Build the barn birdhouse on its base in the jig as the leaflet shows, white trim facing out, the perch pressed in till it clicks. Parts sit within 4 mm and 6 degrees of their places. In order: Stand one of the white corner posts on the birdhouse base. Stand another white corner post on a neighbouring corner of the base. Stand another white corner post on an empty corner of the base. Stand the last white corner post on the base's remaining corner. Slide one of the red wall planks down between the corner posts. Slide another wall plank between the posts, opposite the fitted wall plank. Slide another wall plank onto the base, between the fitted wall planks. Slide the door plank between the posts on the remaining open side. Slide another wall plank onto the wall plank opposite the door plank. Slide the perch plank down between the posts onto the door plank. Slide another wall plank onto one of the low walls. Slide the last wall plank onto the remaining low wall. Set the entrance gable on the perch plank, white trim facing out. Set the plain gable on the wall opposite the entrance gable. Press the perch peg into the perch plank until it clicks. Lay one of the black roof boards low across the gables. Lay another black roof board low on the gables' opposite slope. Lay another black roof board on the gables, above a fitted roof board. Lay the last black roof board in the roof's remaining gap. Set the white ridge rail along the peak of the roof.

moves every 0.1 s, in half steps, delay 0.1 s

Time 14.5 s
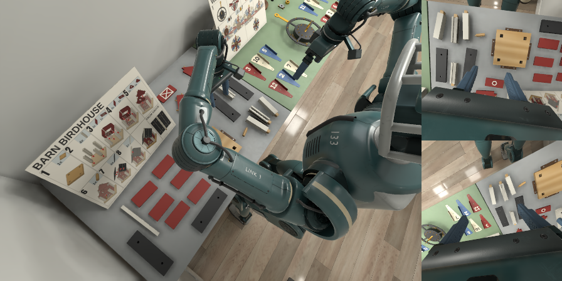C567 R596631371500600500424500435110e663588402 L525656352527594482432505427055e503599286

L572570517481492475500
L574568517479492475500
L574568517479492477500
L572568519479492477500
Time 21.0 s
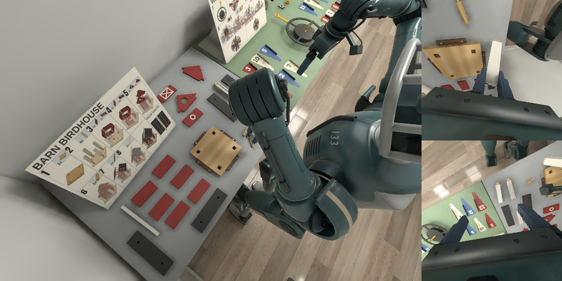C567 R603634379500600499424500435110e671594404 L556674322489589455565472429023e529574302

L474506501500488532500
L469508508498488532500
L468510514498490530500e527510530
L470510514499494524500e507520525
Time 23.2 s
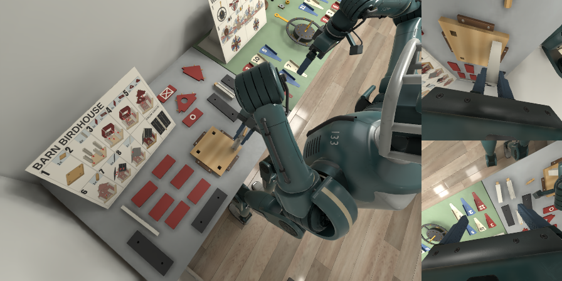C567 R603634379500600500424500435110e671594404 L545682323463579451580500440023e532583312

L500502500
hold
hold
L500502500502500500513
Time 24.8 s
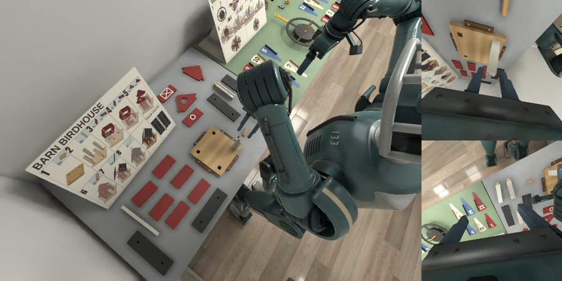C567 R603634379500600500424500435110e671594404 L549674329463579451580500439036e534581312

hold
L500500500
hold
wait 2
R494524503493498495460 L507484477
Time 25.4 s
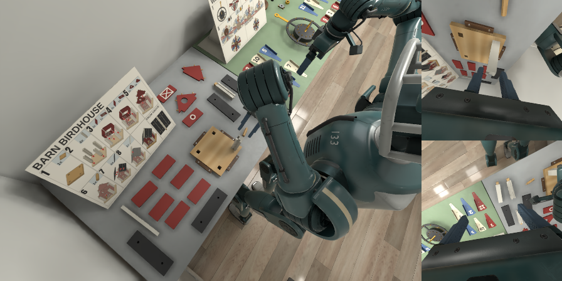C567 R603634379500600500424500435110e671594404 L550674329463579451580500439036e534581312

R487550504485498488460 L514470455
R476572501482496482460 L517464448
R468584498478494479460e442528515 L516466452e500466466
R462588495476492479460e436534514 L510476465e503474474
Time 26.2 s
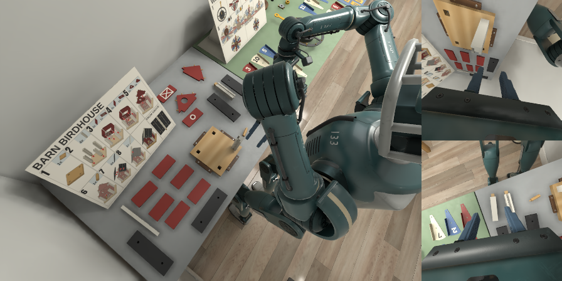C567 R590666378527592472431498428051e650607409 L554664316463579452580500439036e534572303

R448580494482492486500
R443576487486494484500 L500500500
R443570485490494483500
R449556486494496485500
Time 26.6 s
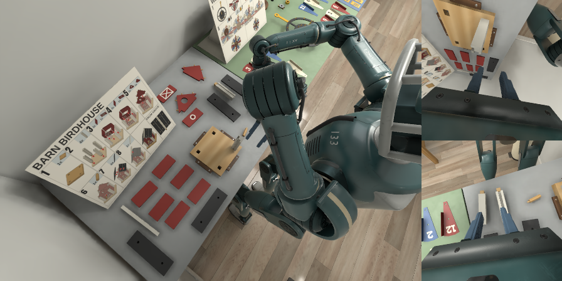C567 R579683376540583462434497425038e632620407 L554664316463579451580500439036e534572303

R459542487497496490500e436528468
R473526491499498494500e457514474
R485512494500498496500 Le498498502
R494506497
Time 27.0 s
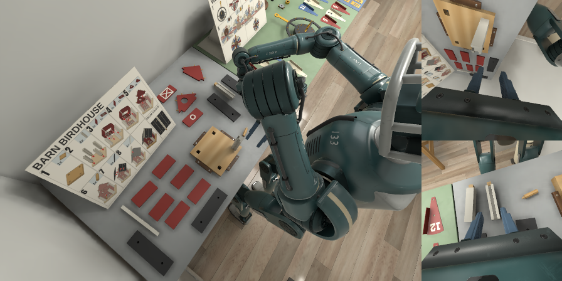C567 R571691373547579460436500423038e617627400 L554664316463579452580500439036e534572303

R498504498500500500500
hold
hold
hold
R502514498
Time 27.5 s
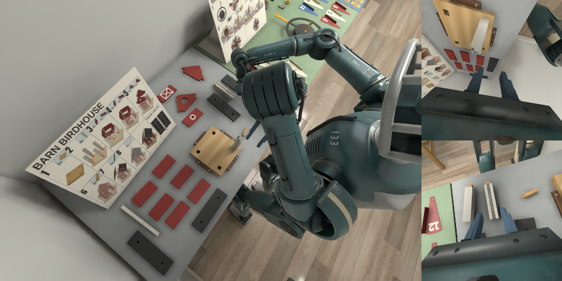C567 R570692373548579461437500423038e616628399 L554664316463579451580500439036e534572303

R507528495502500500500
R509538491e502512500
R509540489502502500500e502512500
R509534491
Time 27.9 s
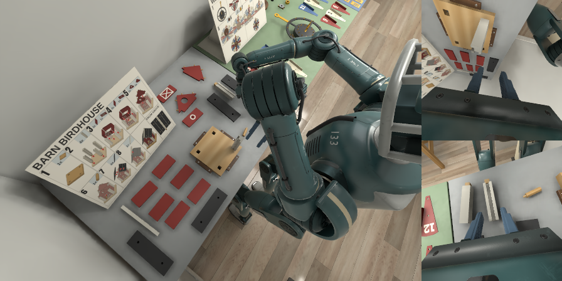C567 R572697372548579461437500423038e616630399 L554664316463579451580500439036e534572303

R507526495502500500500
R504520497
R502514496
R502510498
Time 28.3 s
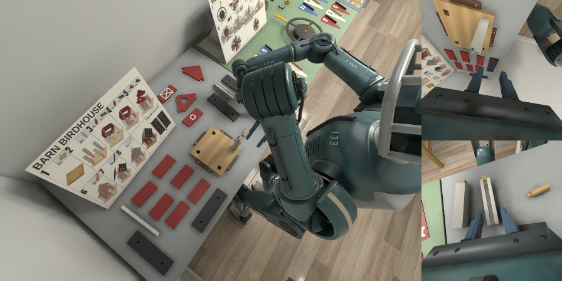C567 R573703370547579462436501423038e617633399 L554664316463579451580500439036e534572303

R502506498
hold
hold
R500498502500500500462
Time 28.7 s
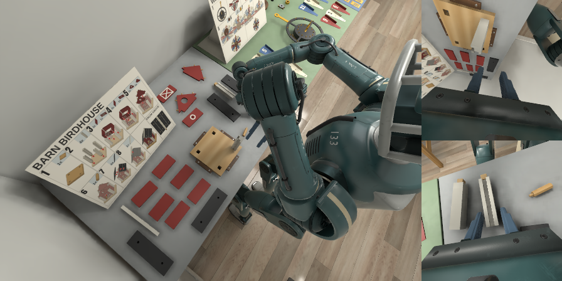C567 R574705370547579462436501423038e617633399 L554664316463579451580500439036e534572303

hold
R500500500
hold
hold
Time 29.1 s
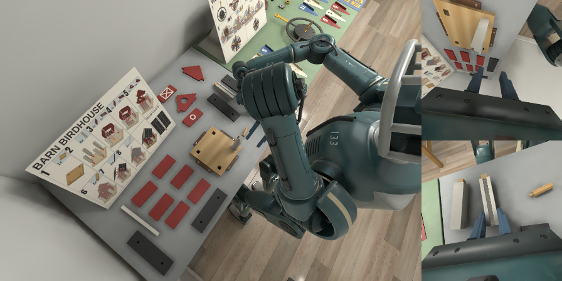C567 R574705370547579462436501423023e617633399 L554664316463579451580500439036e534572303

hold
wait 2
R500486500 L488484513502500496500
R502470500 L476464527505500495500
R511454507502500502500 L467450542509500493500
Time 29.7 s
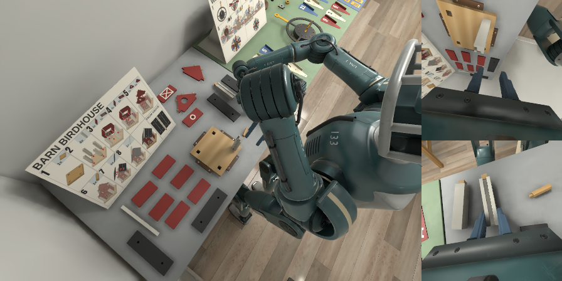C567 R574702370547580462436501423023e617633399 L552662318465580452580499439036e533572302

R528446520504500502500 L462440550511500493500e483484462
R552448537507502509500 L459434553511500493500e484484464
R570458549512502514500 L459434553511500491500e486490470
R569462545518500520500 L459436553511500491500
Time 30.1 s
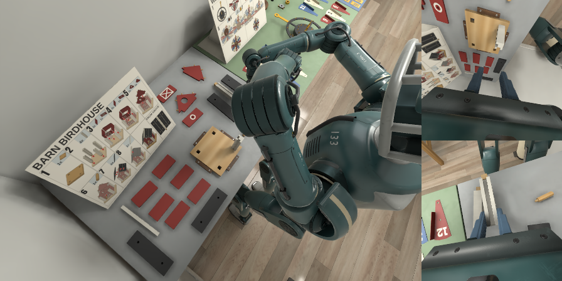C567 R582692376542584466436501424023e627625405 L544648329470586459580500440036e528569293

R551462529521500527500 L459438551509500493500
R519468506521500529500 L464446544509500495500
R491476489521500529500 L472458533507500495500
R465484471520500531500 L481474522504500497500
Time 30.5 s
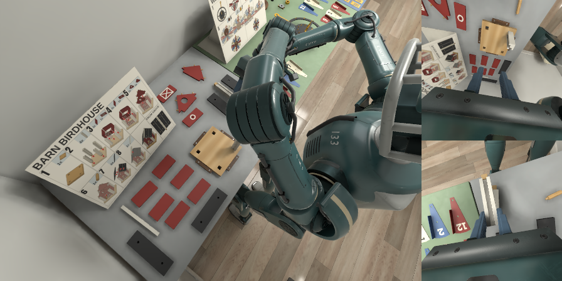C567 R590684380524595479435500424023e647616410 L536636339475590465580499440036e526569290

R449486459520500533500e485476494 L488486513
R443488457522500531500 L495494505502502500500
R443486459522500531500
R444484461520500531500
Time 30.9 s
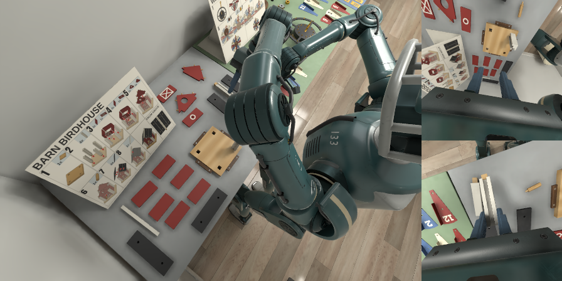C567 R579681372501600496436497423023e644611409 L533633342476591467579499439036e525569289

R448484463522498531500
R448482465522498531500
R448482467522498531500
R450482468522498531500
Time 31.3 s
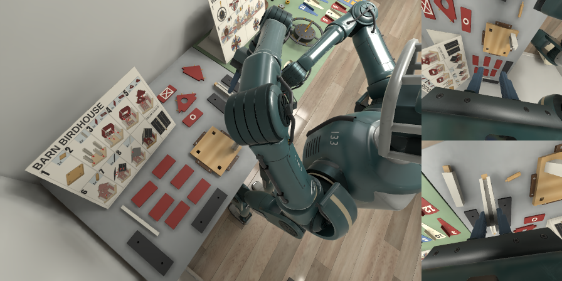C567 R567677363477597512438495422023e636607406 L533633342476591467579499439036e525569289

R452482468524498531500
R448482467524500531500
R442484465525500529500
R430492461525498527500
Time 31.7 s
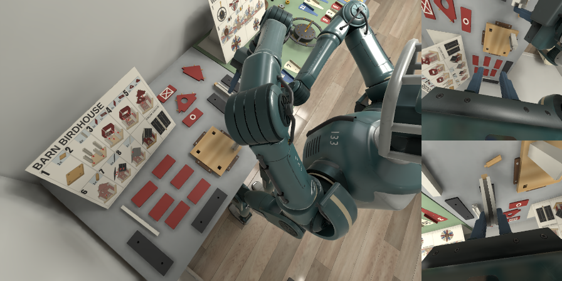C567 R556674356456585529439495421023e623604400 L533633342475591467579499439036e525569289

R417498455525498527500
R407506452523500525500
R407514454520500521500
R420516460514500514500
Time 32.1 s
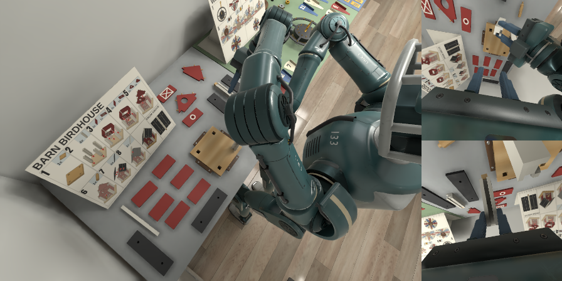C567 R537674346440568542441498420023e604606386 L533633342475591467579499439036e525569289

R437514470509500509500
R460510483505500505500
R477508491504500502500
R490504497
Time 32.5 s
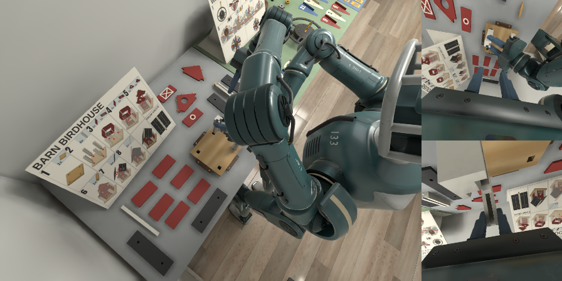C567 R525677340436561547440500420023e593610374 L533633341475591467579499439036e525569289

hold
hold
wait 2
R500504500
R502508502
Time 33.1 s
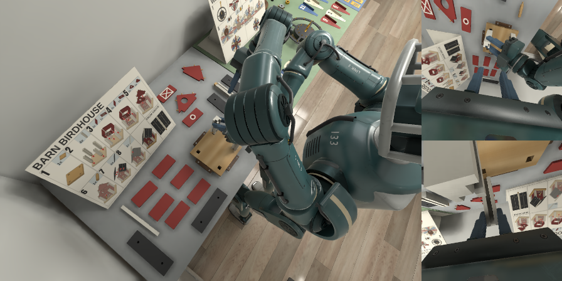C567 R524677340436561547441500420023e592611373 L533633342476591467579499439036e525569289

R504512502
R504514502
R502512500
R500510500
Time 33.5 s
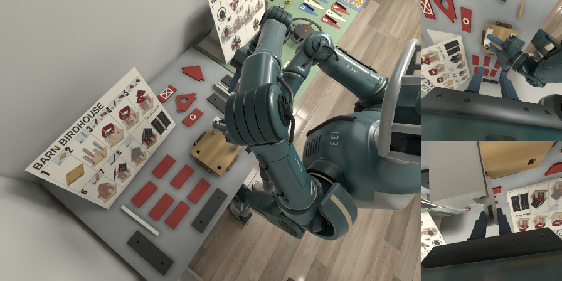C567 R525679341436561547441500420023e592612374 L533633342476591467579499439036e525569289

R500512500
R500512500
R500510500
R500510500
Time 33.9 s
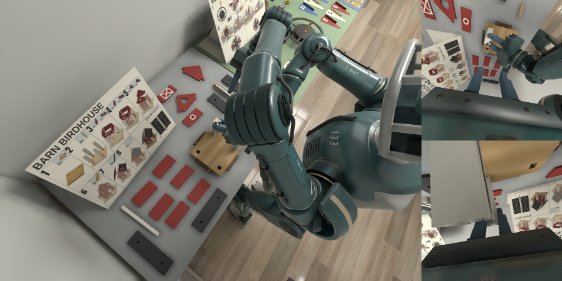C567 R525682341436561547440500420023e592613373 L533633342476591467579499439036e525569289

hold
R500502500
hold
hold
R500502500500502500513
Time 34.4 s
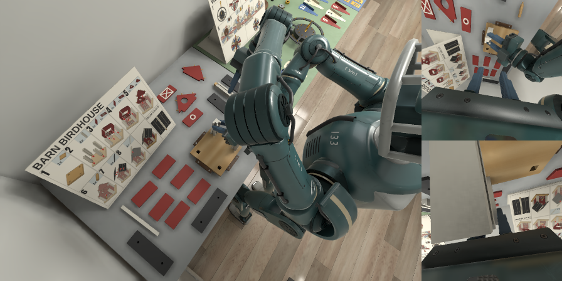C567 R525683341436561547441500420023e591614373 L533633342476591467579499439036e525569289

hold
hold
hold
R504496499
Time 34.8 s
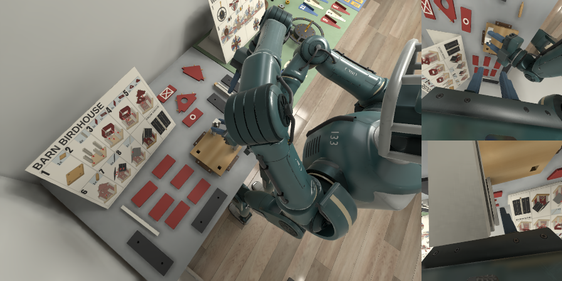C567 R525684341437561547440500420036e591614373 L533633342476591467579499439036e525569289

R511488493
R518482486
R523478481
R522478483
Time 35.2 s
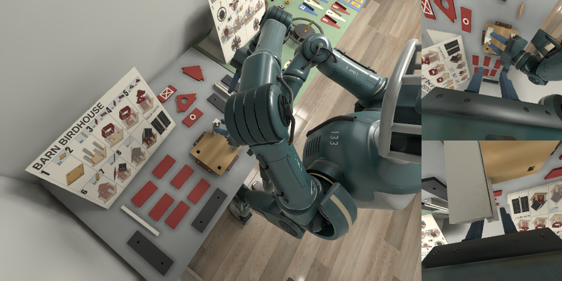C567 R528681339437561547440500420036e591613373 L533633342476591467579499439036e525569289

R520482486
R515486490
R509492493
R502496496
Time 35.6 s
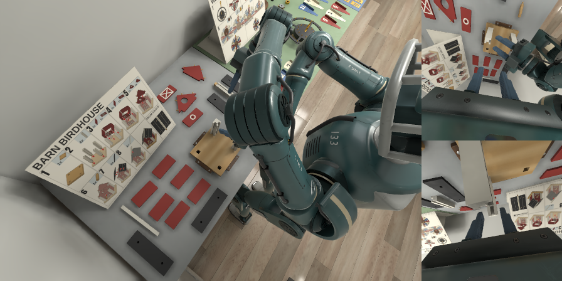C567 R532677336437561547440500420036e592610372 L533633342476591467579499439036e525569289

hold
R500500500
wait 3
R506478513 L485494478504496502503
R511454528498498498500 L469488454507490505500e483484441
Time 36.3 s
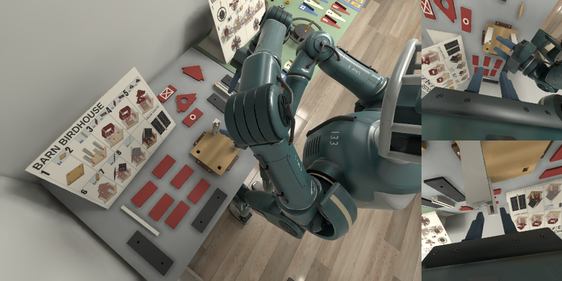C567 R532677335437561548440500420036e592610372 L533633342476591467579499439036e525569289

R511440544 L454486434515484508500e477484412
R508434562 L447490427519480510500e470492398
R501436575 L447500437523478511500e474502404
R494444582 L455510454523476511500e471518422
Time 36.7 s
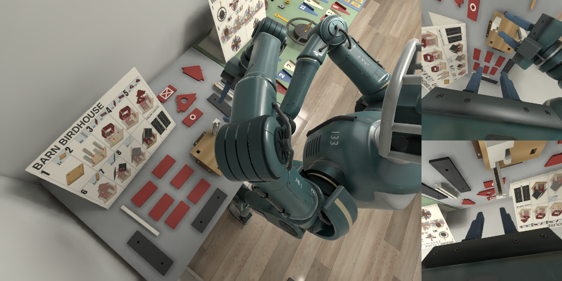C567 R534664345437562546441500420036e600602381 L524631328473593474585510449039e520566271

R491452588 L467520476525474511500e468528448
R491452590500502502500 L476530495525474511500e468532470
R493452590 L485536510525476511500e471532490
R497452588 L489540521527476511500
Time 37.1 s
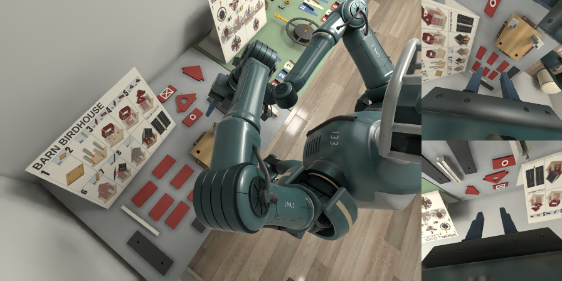C567 R532653364437562547440499420036e614596392 L516635322469594486592525470039e513572259

R501450587 L495542526527476509500
R503450587 L497542528527476507500
R507450588 L498540530528476505500
R509452586 L500540530528476505500
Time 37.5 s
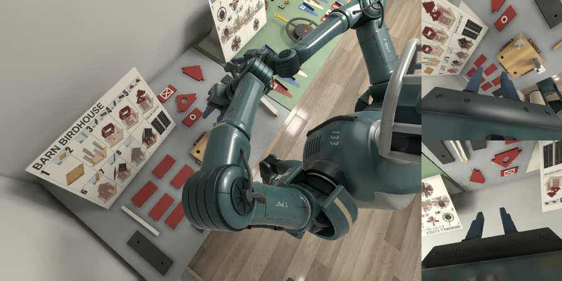C567 R532642383437561547440499420036e628593399 L515644327464593499593536493039e510575259

R507460571 L502538531528476505500
R503468555 L504536531530478506500e483524520
R501478536502500500500 L504536533532478504500e481528522
R500488520 L506536535532478502500e491518527
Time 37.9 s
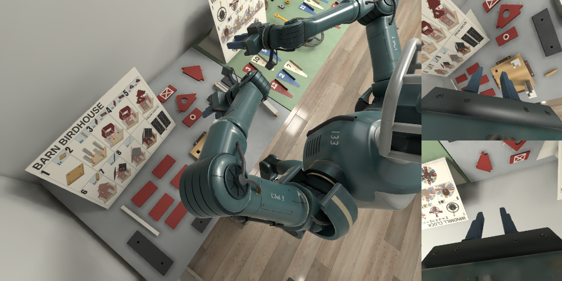C567 R534633399437561547440499420036e637592402 L515653334458590511590539518039e508578264

R501496510 L509534537530478502500
L513534540530478502500
R500500500 L519536545532478502500
L522538547532480500500
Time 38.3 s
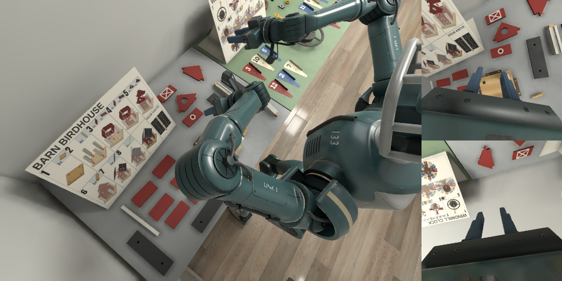C567 R534632402436561547440500420036e639592402 L517660343453585524584534542039e507581272

L531542556532482500500
L540546565532482500500
L547548572530482500500e530538602
L553550577528486500500e539544604
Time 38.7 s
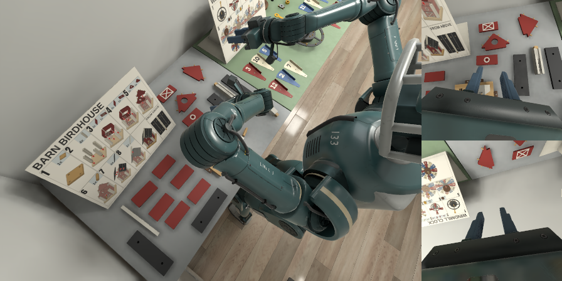C567 R534632402436561547440500420036e639592402 L523670355448577537576522561039e509588288

L557550578526488501500e542554598
L557550576524490501500e549560591
L559548576520492500500e556560584
L557546574518492500500
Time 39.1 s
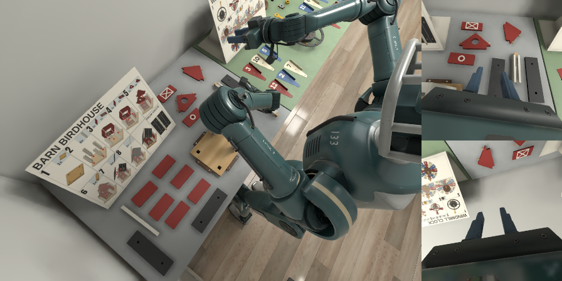C567 R534632402436561548440500420036e639592402 L535681372443569546569510572039e518599310

L549540563514494500500
L538532547510496501500
L525520529508498501500
L512510518
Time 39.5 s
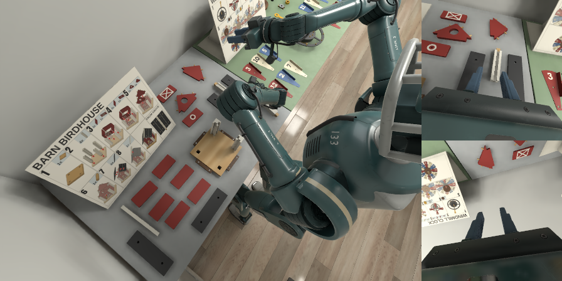C567 R534632402437561547440500420036e639592402 L546690386441563550565502576039e530611323

L503504508502500500500
hold
hold
L500500498
